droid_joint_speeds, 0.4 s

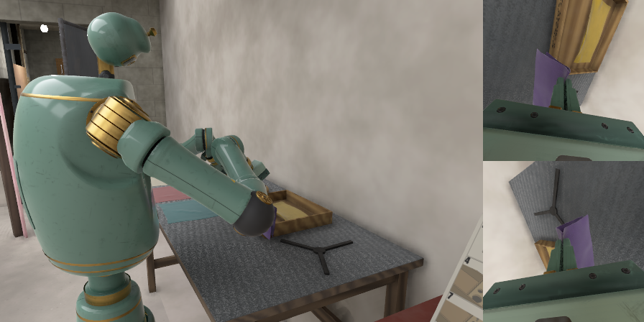R joints 55 29 -67 123 69 -126 27, 461 -97 198, 59 0 -81, -81 0 -59, 2. L joints 52 28 -63 124 70 -130 27, 460 99 200, 59 2 -81, 81 1 59, 2. Torso joints 381. Base. Camera -12 -949 540, 41 89 -22, 91 -42 -1

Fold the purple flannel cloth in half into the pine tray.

[0.00, 0.01, 0.00, 0.02, 0.00, 0.00, 0.00, 0.99, 0.00, -0.01, -0.01, 0.00, 0.01, -0.03, 0.02, 0.98, 0.000, 0.091, 0.225, 0.000]
